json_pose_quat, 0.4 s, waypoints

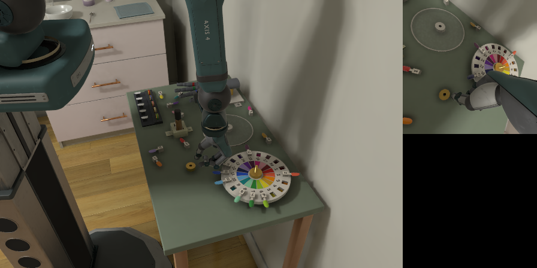R 408 -11 858, -60 -5 -80, 80 6 -60, 0, tips 46 39 121, 21 47 121, 5 34 82. Base. Camera 393 -664 1517, 2 77 -64, 100 -4 -2
{"arm": {"position": [0.408, -0.011, 0.858], "rotation": [0.214, -0.644, -0.697, 0.232], "gripper": 0.000, "thumb": [0.046, 0.039, 0.121], "index": [0.021, 0.047, 0.121], "middle": [0.005, 0.034, 0.082]}, "base": [0.000, 0.000, 0.000]}

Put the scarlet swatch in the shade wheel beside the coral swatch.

{"arm": {"position": [0.366, 0.050, 0.857], "rotation": [0.280, -0.834, -0.451, 0.151]}}
